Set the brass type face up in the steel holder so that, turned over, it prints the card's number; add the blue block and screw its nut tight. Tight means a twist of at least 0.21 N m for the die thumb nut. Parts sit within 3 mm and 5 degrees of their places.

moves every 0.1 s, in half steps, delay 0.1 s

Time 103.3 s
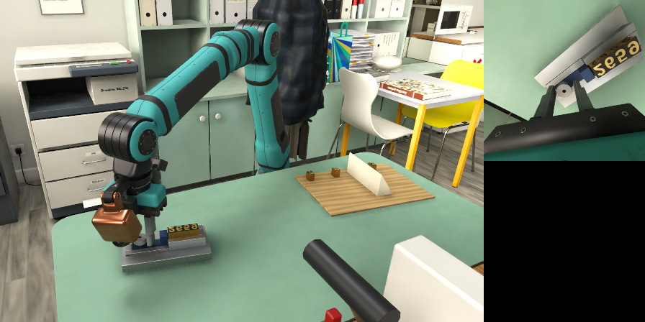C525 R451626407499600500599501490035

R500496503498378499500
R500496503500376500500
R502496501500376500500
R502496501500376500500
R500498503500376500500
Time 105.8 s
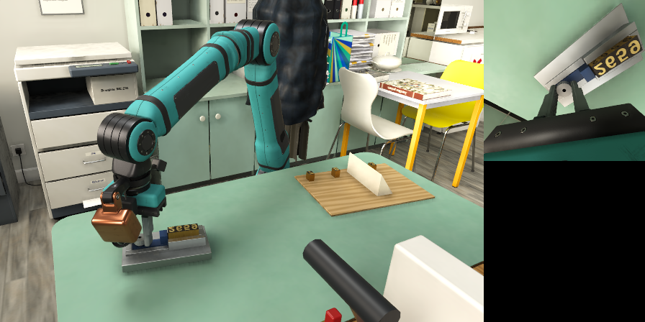C525 R450626407500600500596500471026

R502498504500628500500
R502498504500630500500
R502498504500630500500
R502498504500630500500
R502498504500630500500
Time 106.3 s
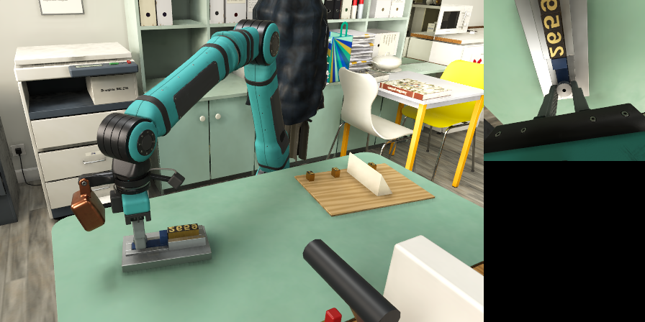C525 R450626407500600500523500403026

R502498504500630500500
R503498502500630500500
R503498502500630500500
R503498502500628500500
R502498501500628500500
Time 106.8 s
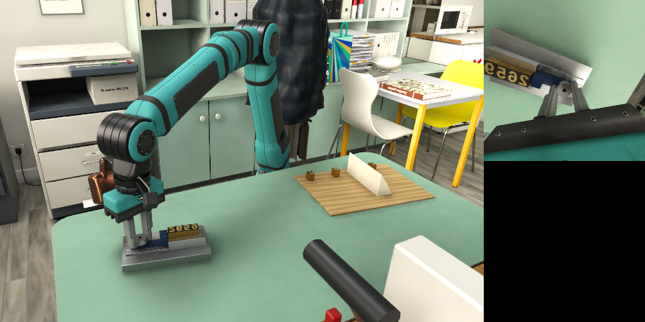C525 R450626407500600500427500432026

R502498501500626500500
R502498501500610500500
R502498501500586500500
R502498501500550500500
R502498501500522500500
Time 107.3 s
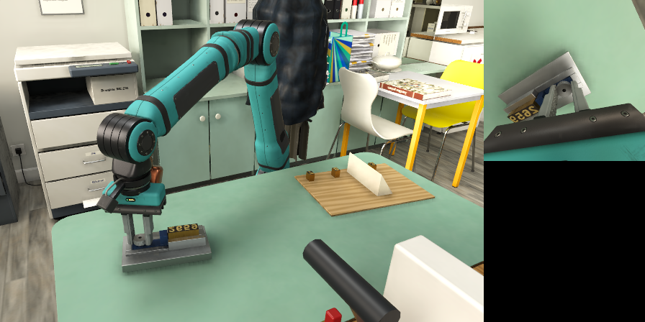C525 R451626407500600500401500512026

hold
hold
hold
R502498501500474500510
R502498501500446500509
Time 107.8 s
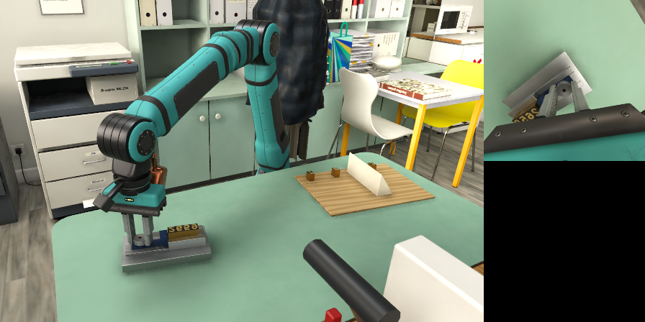C525 R451626407500600500401500516026

R502498501500412500500
R500496503500390500500
R500496503500376500500
R500496503500374500500
R500496503500374500500
